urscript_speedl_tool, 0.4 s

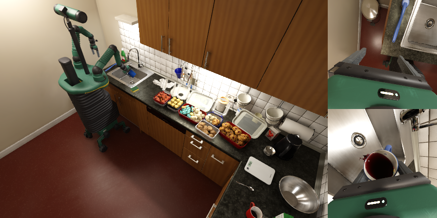R -440 1387 2036, 50 79 35, 63 -61 48, 78. L -944 1184 2200, 0 100 0, 77 0 -64, 110. Base. Camera 2298, 1 72 70, 100 -1 0

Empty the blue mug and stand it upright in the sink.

speedl(in_tool([0.019, 0.025, -0.007, -0.36, -0.06, -0.61]), a=5) # right
rq_move(98) # right
speedl(in_tool([0.000, 0.000, 0.000, 0.00, 0.00, 0.00]), a=5) # left
rq_move(0) # left
set_base([0.000, 0.000, 0.000])
